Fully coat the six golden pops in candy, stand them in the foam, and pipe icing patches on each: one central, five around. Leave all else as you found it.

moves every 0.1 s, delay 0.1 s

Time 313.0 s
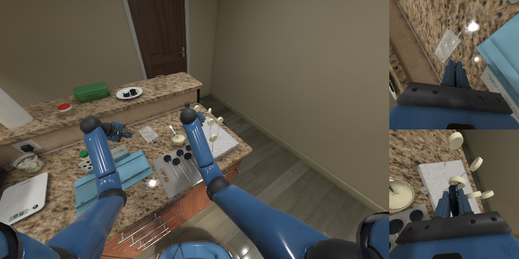C543 R507627401525570567580446527022e522629301 L404637384524581554473559424007e418636293

hold
hold
hold
hold
R500499500500500500508
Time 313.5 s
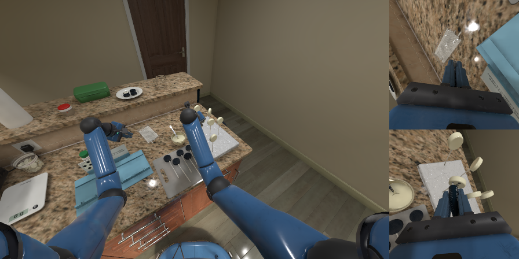C543 R507627401525570567580446527022e522629301 L404637384524581554473559424007e418636294

hold
hold
hold
hold
hold
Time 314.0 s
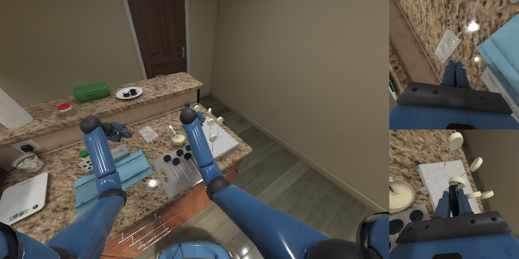C543 R507626401525570567580446527022e522629301 L404637384524581554473559424007e418636294

hold
R500500495
R500501491
R502507493
R504513499
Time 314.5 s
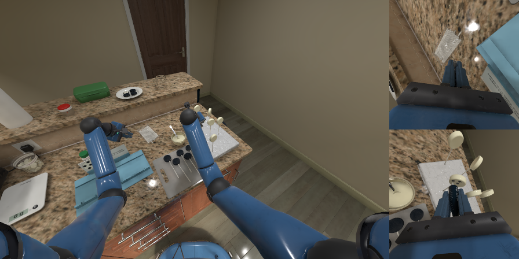C543 R507627399525570567580446527022e522631299 L404637384524581554473559424007e418636293

R504510504
R502504507
hold
R500499501
hold
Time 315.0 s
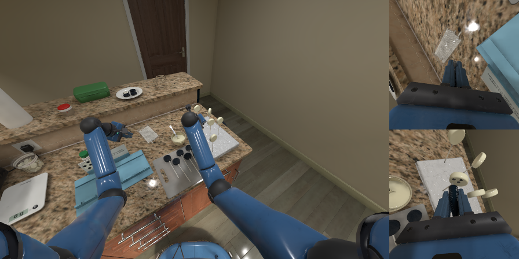C543 R508631401525570567580446527022e523631300 L404637384524581554473559424007e418636293

hold
hold
hold
R500500500500500500505
hold
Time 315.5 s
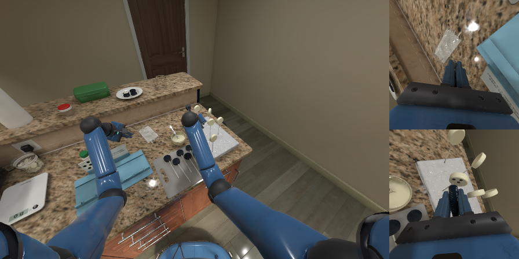C543 R508631401525570567580446527022e523631300 L404637384524581554473559424007e418636294

hold
hold
hold
hold
hold
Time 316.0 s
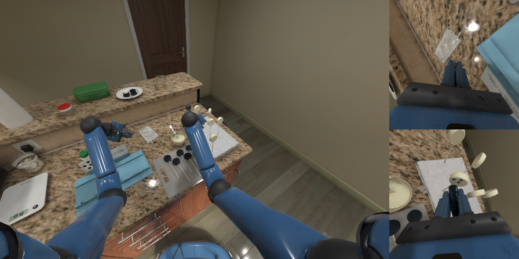C543 R508631401525570567580446527022e523631300 L404637384524581554473559424007e418636294

R500499500500500500508
hold
hold
hold
hold
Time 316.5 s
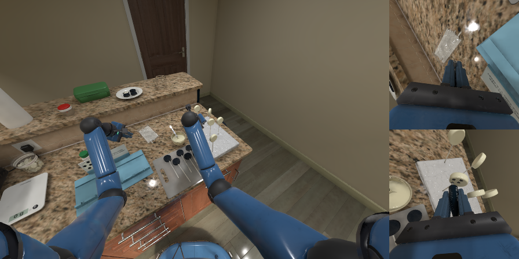C543 R508630401525570567580446527022e523631300 L404637384524581554473559424007e418636294

hold
R500500494
R501499490
R508499494
R514500499
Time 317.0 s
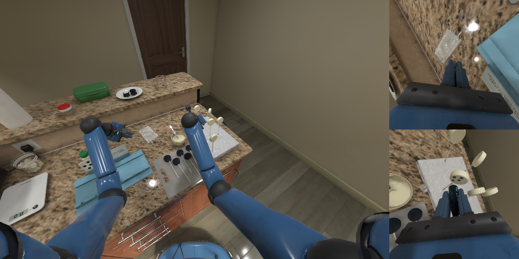C543 R508630399525570567579446527022e523632298 L404637384524581554473559424007e418636293

R511500504
R505500506
R501500505
hold
hold
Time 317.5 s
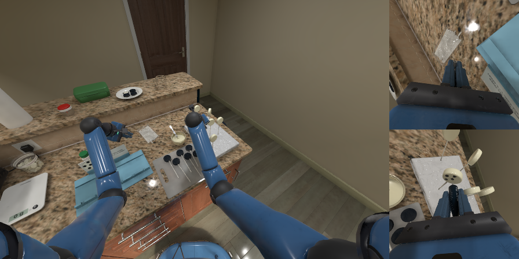C543 R512631400525570567580446527022e525632299 L404637384524581554473559424007e418636293

hold
hold
hold
R500500500500500500505
hold
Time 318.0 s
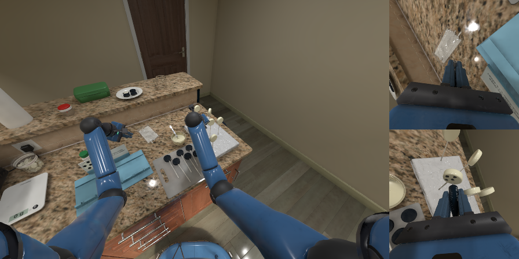C543 R512631400525570567580446527022e525632299 L404637384524581554473559424007e418636294

hold
hold
hold
hold
R500499499500500500508
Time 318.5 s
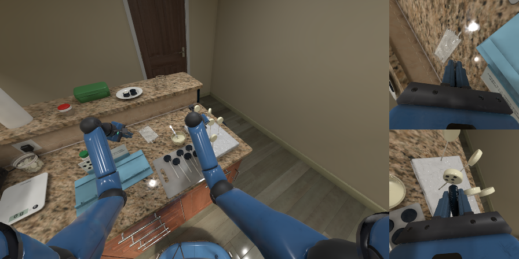C543 R512631400525570567580446527022e525632299 L404637384524581554473559424007e418636294

hold
hold
hold
R501500500
hold
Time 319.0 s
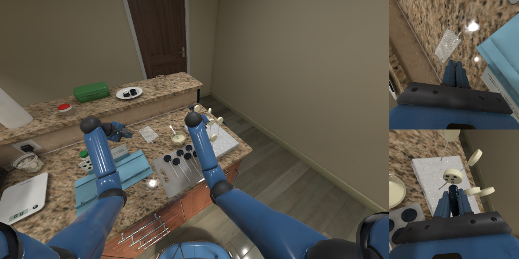C543 R512631400525570567580446527022e525632299 L404637384524581554473559424007e418636294

hold
hold
hold
R499499495
R499498491
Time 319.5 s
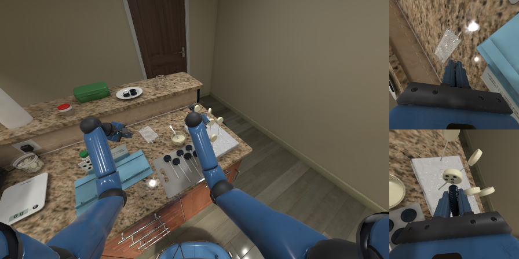C543 R512631400525570567580446527022e525632299 L404637384524581554473559424007e418636294

R502492494
R505486500
R505489505
R502497507
R500500505
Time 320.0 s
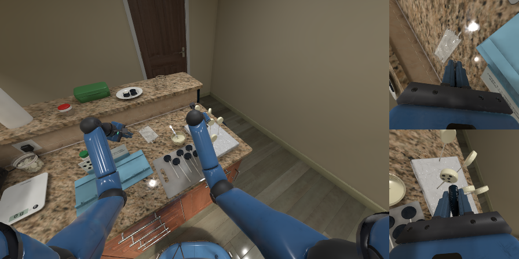C543 R514626399525570567580446527022e525631301 L404637384524581554473559424007e418636294

hold
hold
hold
hold
hold
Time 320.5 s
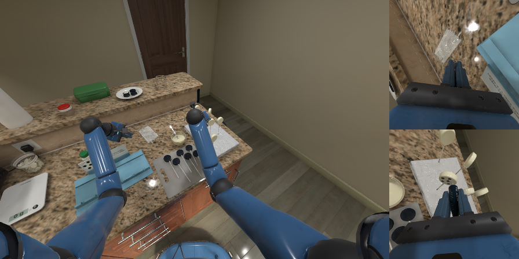C543 R514627400525570567580446527022e525631301 L404637384524581554473559424007e418636294

hold
hold
R500500499500500500505
hold
hold
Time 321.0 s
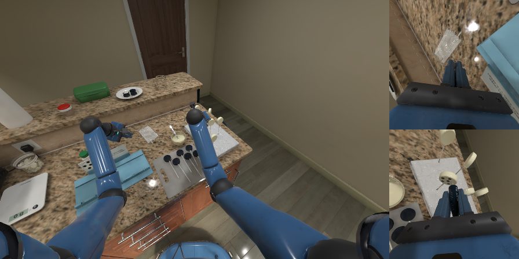C543 R514627400525570567580446527022e525631301 L404637384524581554473559424007e418636293

hold
hold
hold
R500499500500500500508
hold
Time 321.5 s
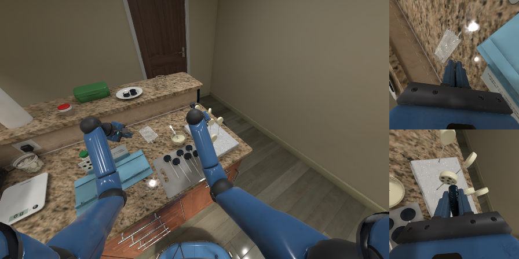C543 R514627400525570567580446527022e525631301 L404637384524581554473559424007e418636294

hold
hold
hold
hold
hold
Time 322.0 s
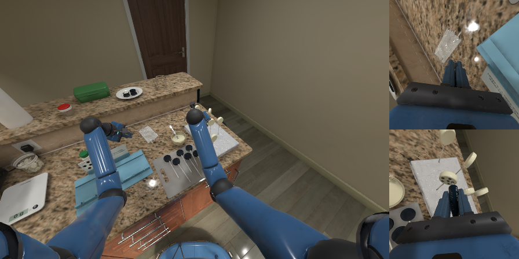C543 R513627400525570567580446527022e525631301 L404637384524581554473559424007e418636294

R500498498
R500491487503498505500
R502483475505495511500
R509481464506491516500
R517483458505488519500
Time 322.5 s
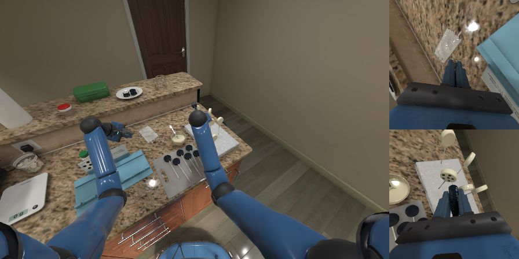C543 R514622393514568572584453529022e530637295 L404638384524581554473559424007e418636293

R524487456503486520500
R528491457501485518500
R531495457500485515500
R531500458498486513500
R525513464494488511500
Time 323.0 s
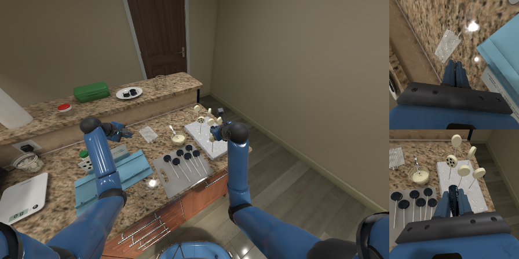C543 R526617371476564573585477547022e545646284 L404637384524581554473559424007e418636294

R518525473490489509500
R507528487489492506500
R498525500490495504500
R496515503494497501500
R499504501498499500500
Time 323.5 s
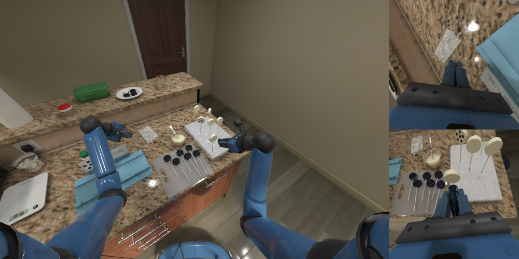C543 R533628360455568557578499563022e554650277 L404637384524581554473559424007e418636294

R500500499
hold
R500499500
R498499503
R496500505
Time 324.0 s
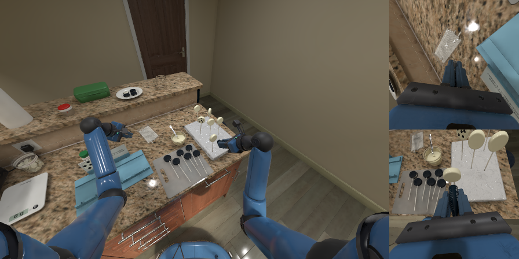C543 R533629361454569556577500564022e554650277 L404637384524581554473559424007e418636294

R496500505
R496499505
R497499503
hold
hold
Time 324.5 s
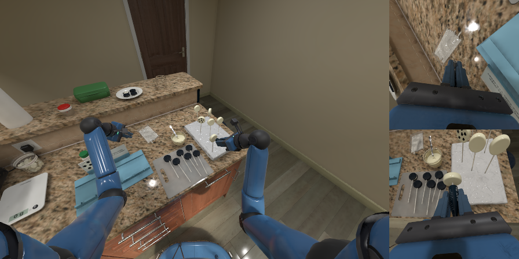C543 R531629363454570556577500564022e554649278 L404637384524581554473559424007e418636294

R500500500500500500505
hold
hold
hold
hold
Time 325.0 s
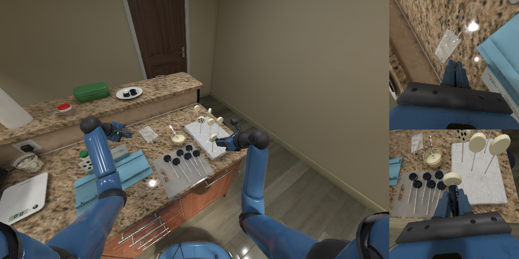C543 R531629363454570556577500564022e554649278 L404637384524581554473559424007e418636294

hold
hold
hold
hold
R501499500500500500508
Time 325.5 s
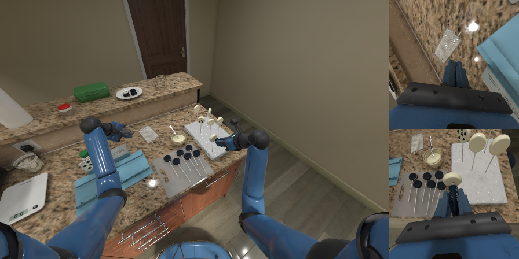C543 R531629363454570556577500564022e554649278 L404637384524581554473559424007e418636294

hold
hold
hold
hold
hold
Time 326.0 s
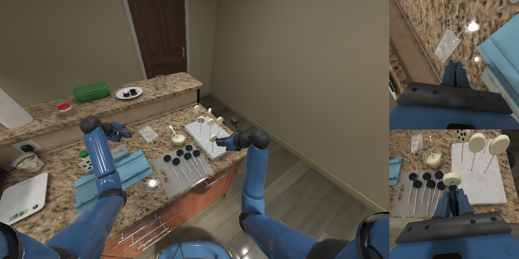C543 R531629363454570556577500564022e554649279 L404637384524581554473559424007e418636294

R503500496
R505498493
R503492495
R499488500
R496491505
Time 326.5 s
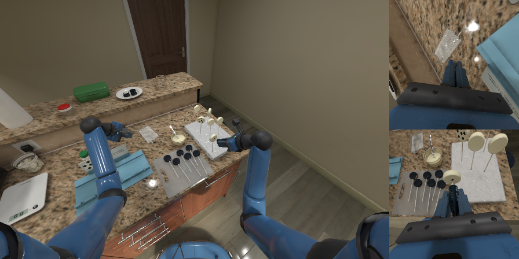C543 R532628361454569556577500564022e554649279 L404637384524581554473559424007e418636294

R495497506
hold
hold
hold
hold
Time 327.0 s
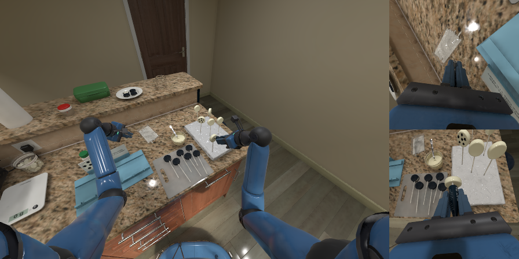C543 R531625363454570555577500564022e554648281 L404637384524581554473559424007e418636293

R500500500
R499500500500500500504
hold
hold
hold
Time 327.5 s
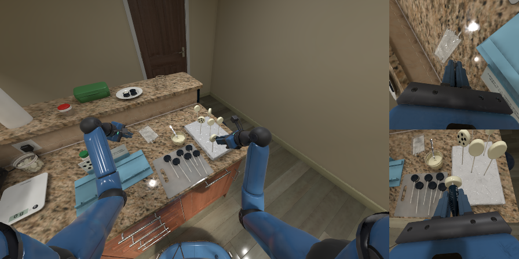C543 R531626363454570555577500564022e554648281 L404637384524581554473559424007e418636293

hold
hold
R501500500500500500508
hold
hold
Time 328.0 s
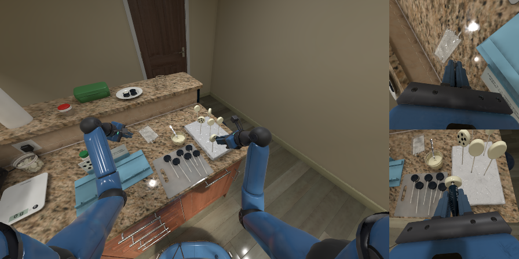C543 R531626363454570556577500564022e554648281 L404637384524581554473559424007e418636294

hold
hold
hold
R503499496
R504500492
